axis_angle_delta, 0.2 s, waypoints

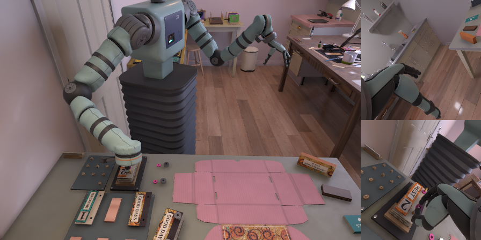R 96 -508 898, -20 -7 -98, -34 94 0, 5, tips 15 26 91, 15 49 92, 6 37 56. L 526 183 1115, 0 0 -100, -100 0 0, 81, tips 13 10 103, 18 -89 104, 3 -90 105. Base. Camera 525 -971 1519, -34 75 -57, 92 40 -3

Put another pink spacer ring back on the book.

right position: 0.0 0.0 -0.1; rotation: -0.99 0.12 0.09 0.1; gripper: 0.0; thumb: 0.1 0.4 -0.2; index: 0.1 -0.4 -0.2; middle: 0.0 0.0 0.1
left position: -0.1 0.0 0.0; rotation: 0.19 -0.98 -0.03 0.1
base: 0.0 0.0 0.0
